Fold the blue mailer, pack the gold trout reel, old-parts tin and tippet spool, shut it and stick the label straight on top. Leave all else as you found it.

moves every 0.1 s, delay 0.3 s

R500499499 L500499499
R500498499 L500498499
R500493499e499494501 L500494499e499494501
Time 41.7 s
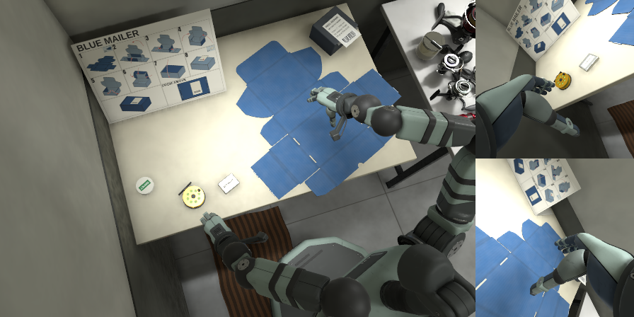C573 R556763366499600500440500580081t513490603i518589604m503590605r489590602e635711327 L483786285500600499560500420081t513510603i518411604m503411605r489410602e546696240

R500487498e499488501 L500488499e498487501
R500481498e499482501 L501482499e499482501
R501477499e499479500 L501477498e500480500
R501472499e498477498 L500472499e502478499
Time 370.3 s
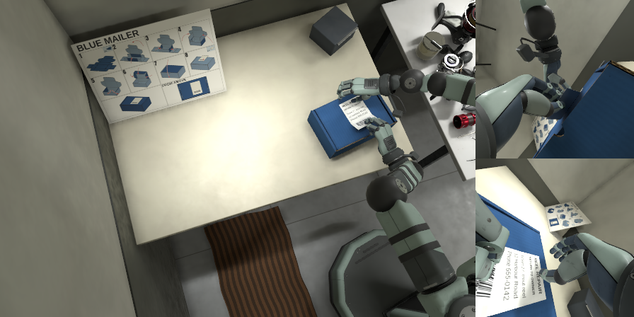C573 R583790389466594506407466515035t513516604i518563605m503564605r489564602e672719347 L599792367455557569518582445000t513465604i519456605m506458605r492464547e583729297

R501507498
R500507498 Lt500489495m500505497
Rt499498501
hold
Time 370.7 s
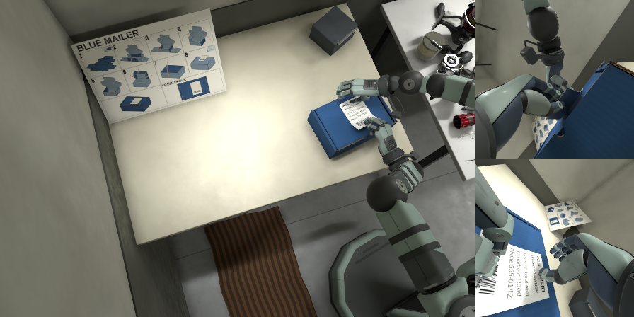C573 R583792389466594506407466516034t514516604i518563605m503564605r489564602e672722347 L599792367455557569518582445000t513465604i519456605m504457605r492464547e583729297

Rt498497501
hold
hold
Rt498496501 Lt500494498i500503499m500502499
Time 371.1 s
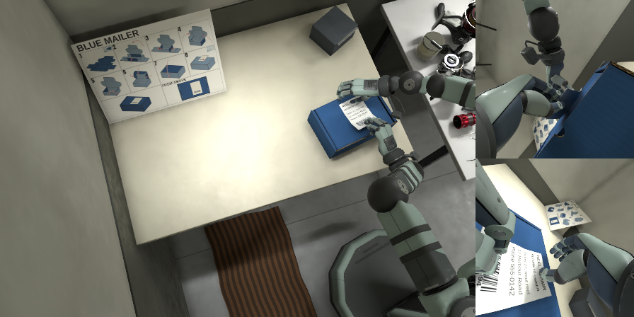C573 R583792389466594506407466516034t514517604i518563605m503564605r489564602e671722347 L599792367455556569518582445000t512465604i519456605m505457605r492464547e583729297

L499499499t500500501i500501500m500501500
Rt497496501 Lt500501500i500499500m500499500
hold
Rt497496501 Lt500501499i500498500m500499500
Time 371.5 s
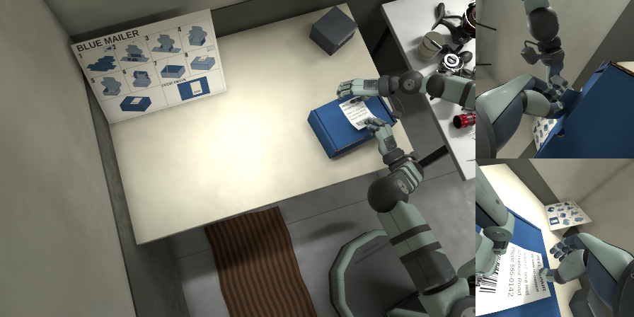C573 R583792389466594506407466516034t514517604i518563605m503564605r489564602e671722347 L599792367455556569518582445000t512465604i519456605m505457605r492464547e583729297

Rt497495500 Lm500498500
Lt499505500i500495500m500495500
Lt499508500i500494500m500492500r500501504
R501507498 Lt499509500
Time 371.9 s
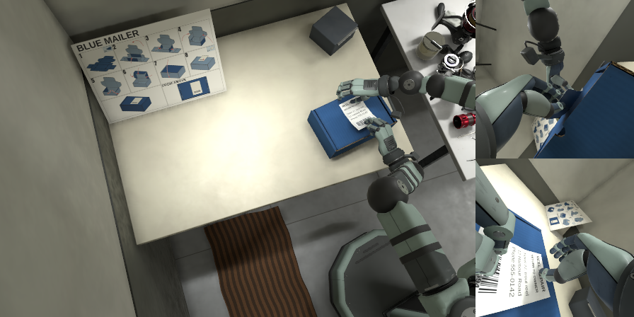C573 R583791389466594506407466516034t513517605i518563605m503564605r489564602e671722347 L599791367455557569518582445000t513467604i519455605m505456605r492464547e583729297

Lt499508500r500501505
Lr500501504
Rt497495501 Lt499504501i500499500m501499500r500501504
Lt498502501
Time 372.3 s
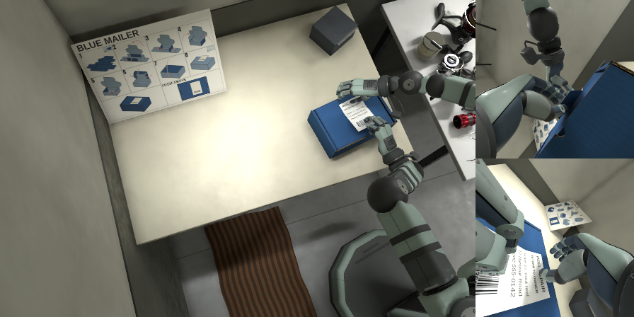C573 R583792389466594506407466516035t513516604i518563605m503564605r489564602e671722347 L599791367455557569518582445012t513474604i520449605m505449605r492465550e583729297

hold
Rt497494500 Lt498499500
Lt500496500
Lt501496500
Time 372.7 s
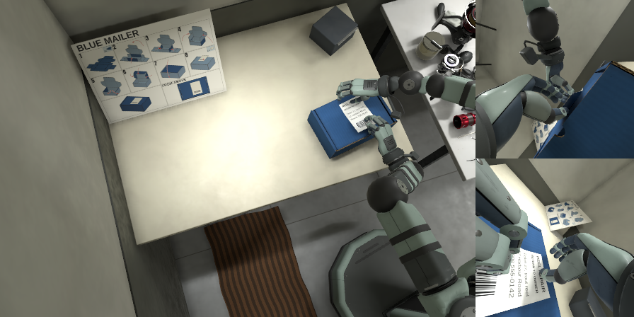C573 R583791389466594506407466516034t513516605i518563605m503564605r489564602e671722347 L599791367455556569518582445018t513479604i520448605m505447605r492466555e583729297

R501507499 L500501501
Lt501498500
Rt498494501
hold
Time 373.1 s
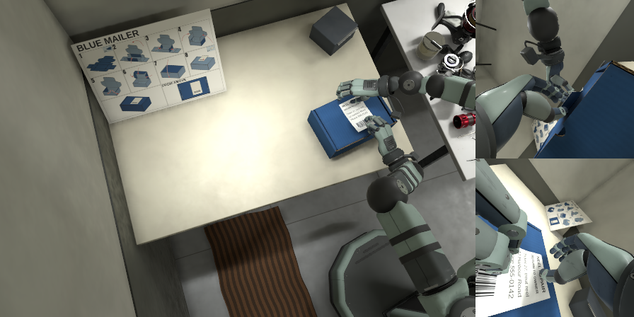C573 R583791389466594506407466516035t512516604i518563605m503564605r489564602e671722347 L599791367455557569518582445016t512476605i520448605m506447605r492466555e583729297

L499500500
L500500499
L503499494
L505499488
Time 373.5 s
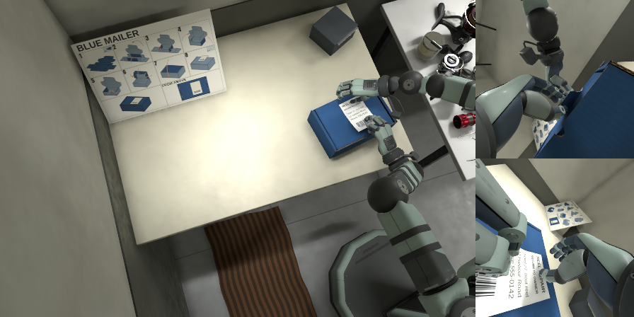C573 R583791389466594506407466516035t512516605i518563605m503564605r489564602e671722347 L599792367455557569518582445014t513474605i520448605m506447605r492466555e583729297

L505499486
Rt498493500 L503497485
L493489479
R500506498 L480481473
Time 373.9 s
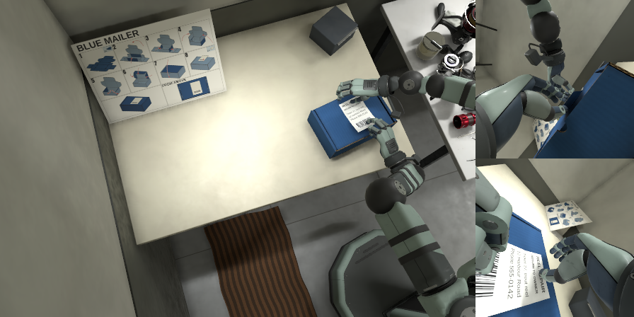C573 R583791389466594506407466516035t513516605i518563605m503564605r489564602e671722347 L601791364455557569518582445014t513474605i520448605m506447605r492466555e582730297

R496500496 L470479472
R491496493 L465481474
R487501492 L462483477
R488507492t501499500 L460484478
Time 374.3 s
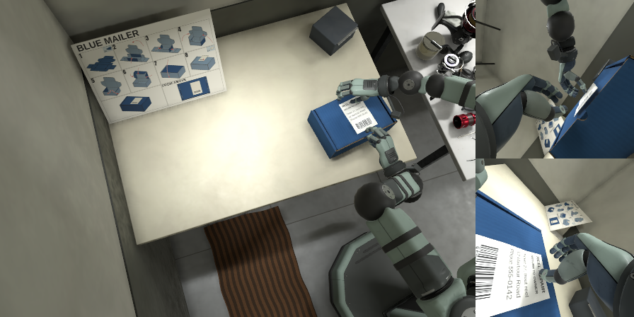C573 R582791389466594506407466516036t512515604i518563605m503564605r489564602e671722347 L596786355455557569518582445014t513474605i520448605m506447605r492466555e575727293

R494509493t501502500 L459485478e486471485
Rt503505500 L458486479
Rt506506500 L457487481
R499508496t507507501 L460487482
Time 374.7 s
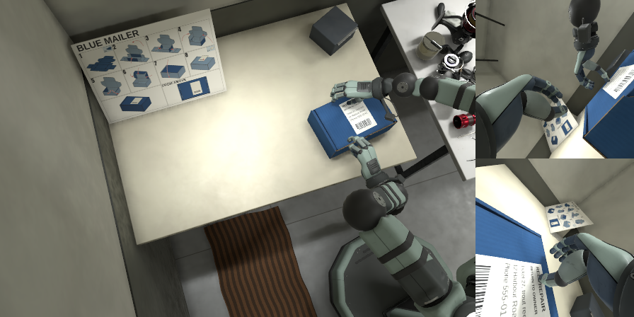C573 R578791387466594506407466516043t508508604i518563605m503564605r489564602e668723345 L579779345455556569518582445014t513474605i520448605m506447605r492466555e565714286

R501501492t507507501 L476492489500499500500
R505496488t507504501 L492497496
R506500487
R507506488t500499500 L502498498
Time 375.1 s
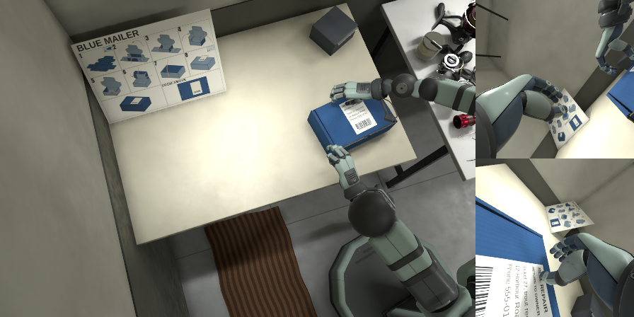C573 R577791386467594506407466516036t510515604i518563605m503564605r489564602e667723345 L562773337455556569518582445014t513474605i520448605m506447605r492466555e564701282

R506507492t497498500 L502499498
hold
R502505498t499493500
R503503499t499491501
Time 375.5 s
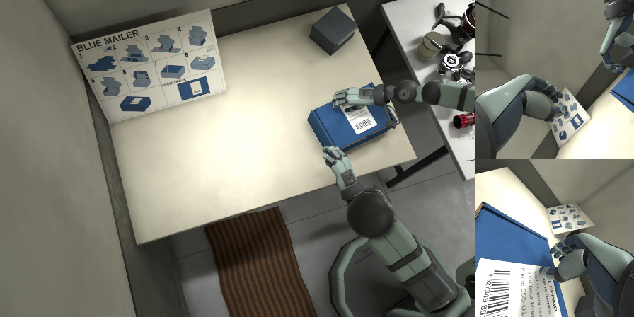C573 R579792381466594506408465516030t514521604i518563605m503564605r489564602e669718346 L561773337455557569519582445014t513474605i520448605m506447605r492466555e563700281

R507498501t499490501
R513493504t500489501
R516499506t500491501
R514506506t500498500
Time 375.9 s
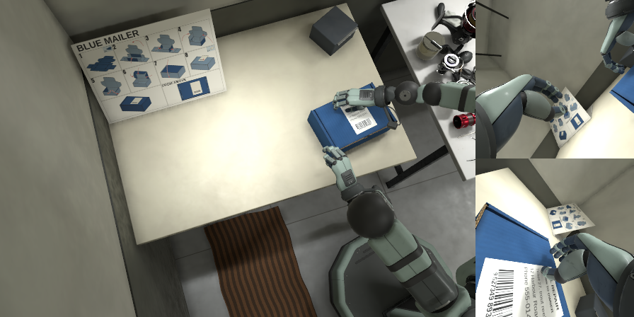C573 R579792381466594506407465516030t513521604i518563605m503564605r489564602e670718346 L561773337455557569519582445014t513474605i520448605m506447605r492466555e563700281

R509508502t500502500
R505507501t498500500
hold
R502504502t497495501
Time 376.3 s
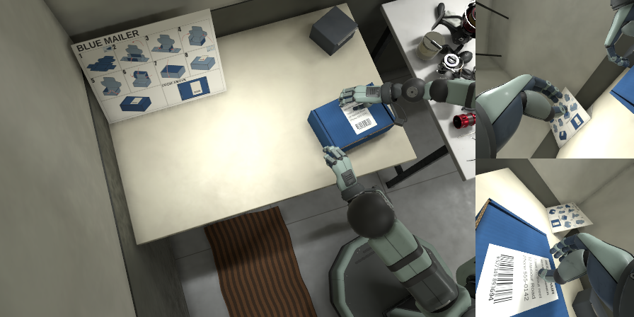C573 R584792383466594506408465516034t515517604i518563605m503564605r489564602e673716348 L561773337455556569518582445014t513474605i520448605m506447605r492466555e563700281

R504498508t496494501
R506492514t495493501
R505492511
Rt499499500
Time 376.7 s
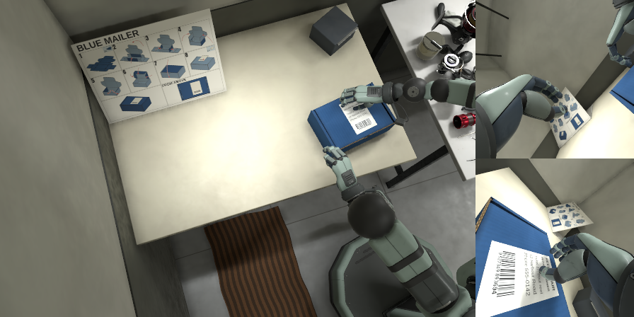C573 R585792384466594505407466516032t515519604i518563605m503564605r489564602e674717348 L561773337455556569518582445014t513474605i520448605m506447605r492466555e563700281

R502497498t501502500
hold
hold
Rt501501500
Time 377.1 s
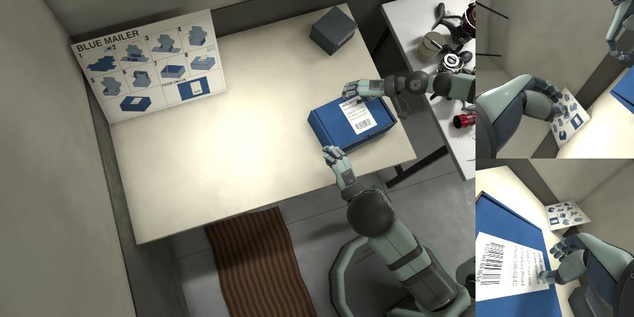C573 R587790388466594506407466516038t511513605i518563605m503564605r489564602e675717349 L561773337455557569518582445014t513474605i520448605m506447605r492466555e563700281

hold
R501500499 L502500499
R500500500
L502499499
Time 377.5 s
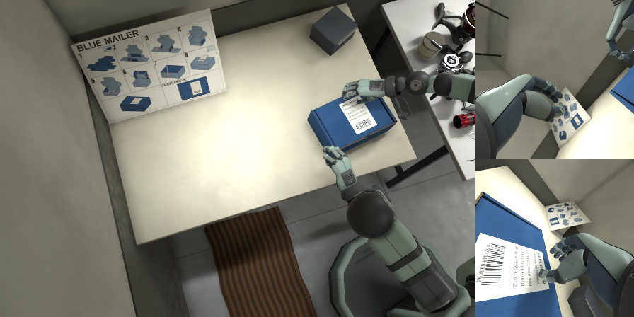C573 R587790387466594506407466516036t512515605i518563605m503564605r489564602e675716349 L561773337455557569519582445014t513474605i520448605m506447605r492466555e563700281

R501499499
hold
hold
R504506506
R507511512
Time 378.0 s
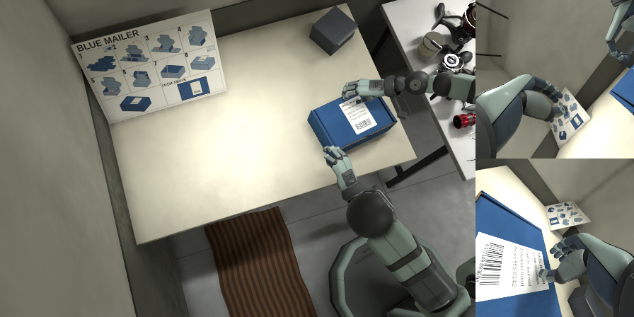C573 R586790388466594506407466516036t512515605i518563605m503564605r489564602e675717348 L561773337455557569519582445014t513474605i520448605m506447605r492466555e563700281

R506509509
R504507504
Rt495495500
R502505500t494494500
